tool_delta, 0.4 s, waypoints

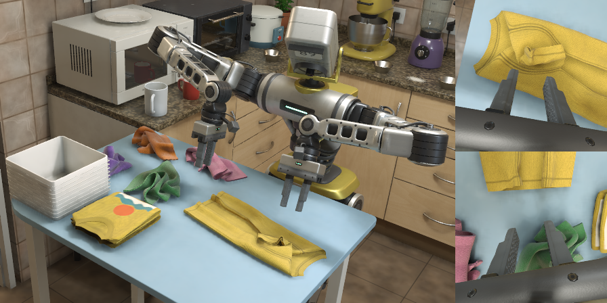R -22 795 1474, -15 97 -20, -52 -25 -82, 34. L 213 796 1270, -21 88 -43, -81 9 57, 34. Base. Camera 906, 3 46 89, 100 -6 0

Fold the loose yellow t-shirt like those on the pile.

R516489504507504444500 L531575513493478509500 B500500500
